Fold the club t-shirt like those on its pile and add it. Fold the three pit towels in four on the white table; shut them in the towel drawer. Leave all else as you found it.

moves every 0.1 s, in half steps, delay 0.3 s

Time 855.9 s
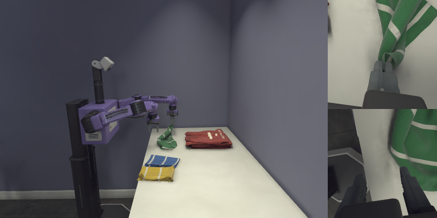C512 R475633659500597526600501498053e459565563 L515636719496600492404498529002e435580740

L500500500
hold
L500498500495498497500
L500498502492496494500
L499500502487492489500
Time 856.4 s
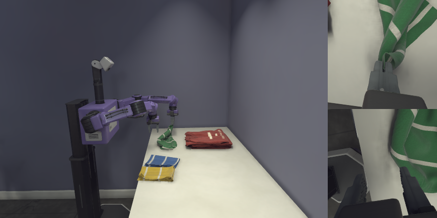C512 R475633659500597526600500498053e459565564 L515636718496600493404498528002e435580740

L499500504482490486500
L499500506479488482500
L499498506479490480500
L501498504481490482500
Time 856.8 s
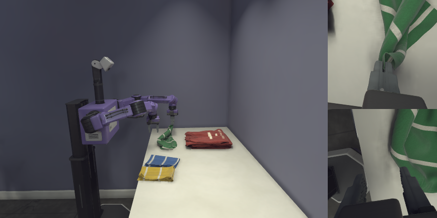C512 R475633659500597526600500498053e459565564 L515636719499599489404502526002e433581741

L500498502485492487500
L500500502490496492500
L500500500
L500500500
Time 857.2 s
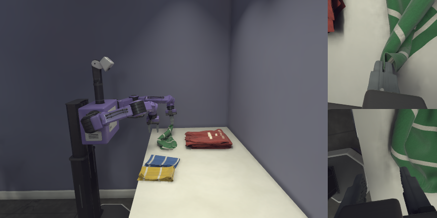C512 R475633659500597526600500498053e459565564 L515636720510597478403514519002e426582745

hold
hold
hold
R499500496 L503500495 B500500501
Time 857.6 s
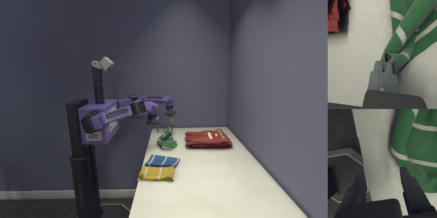C512 R475633659500597526600500498053e459565564 L515636720514596474403518517002e424583746

R501500496500502500500 B500500503
L504500493 B500500506
R501500496 L504500493 B500500508
R503500493500502500500 L506500490500502498500 B500500510
R504500489 L509500486500504498500 B500500512
R506498484500504500500 L514500480 B500500514
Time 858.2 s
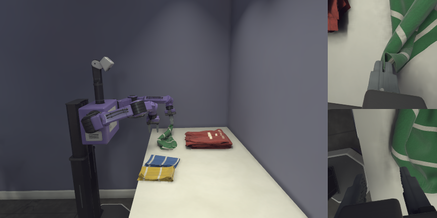C512 R475633660500596526600500499053e459564564 L514636720514596474403518516002e424583746

R508498480500506500500 L519498475500506500500 B500500515
R509498477500508500500 L522498470500506500500 B500500516
R510500475500508500500 L525498465500508500500 B500500517
R510500473500508500500 L528500461500508500500 B500500519
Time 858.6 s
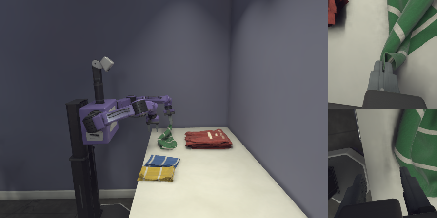C512 R474633662499596526600500501053e461564566 L512636723515595474403519514002e421583747

R511500471500508500500 L531500458500508500500 B500500520
R513500468500508500500e501498471 L533500455500508500500 B500500522
R514500466498510500500e501498469 L534500453502508500500 B500500522
R514500464498510500500e502500465 L537500450502510500500 B500500523
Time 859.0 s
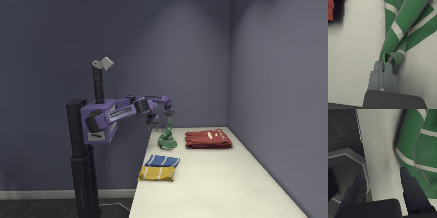C512 R474633663499596526600500502053e464563567 L511636725515595474403519513002e419582747

R515500461500510500500e500492465 L538500446500510498500 B500500523
R517500459500512500500e499490463 L540498443500512498500 B500500524
R517500459500512500500e499490461 L542500443500512498500 B500500524
R516500457500512500500e501494461 L542498443500512500500 B500500524
